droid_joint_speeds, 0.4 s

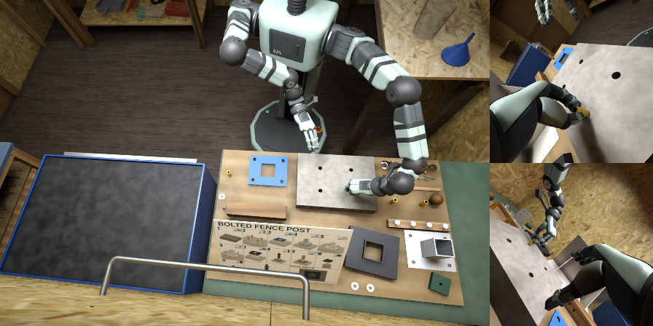R joints 113 -15 66 111 40 63 -15, 404 223 165, 46 40 -79, 59 53 61, 81, tips 13 -10 103, 18 89 104, 3 90 105, -11 90 102. L joints 117 46 -7 58 -48 -64 -79, 496 435 101, -1 0 -100, -21 98 0, 8, tips 13 -28 105, 20 -48 106, 6 -49 105, -8 -36 48. Torso joints 709. Base. Camera 911 286 1136, -31 -24 -92, -43 90 -9

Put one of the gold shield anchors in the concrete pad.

[0.00, 0.00, 0.00, 0.00, 0.00, 0.00, 0.00, 0.00, 0.000, 0.000, 0.000, 0.000, 0.000, 0.000, 0.000, 0.000, 0.000, 0.000, 0.000, 0.000, -0.13, 0.01, 0.06, -0.05, 0.01, 0.04, -0.04, 1.00, 0.000, 0.000, 0.000, 0.002, -0.002, 0.001, 0.000, 0.000, 0.000, 0.000, 0.000, 0.000, 0.000, 0.000, 0.000, 0.000]
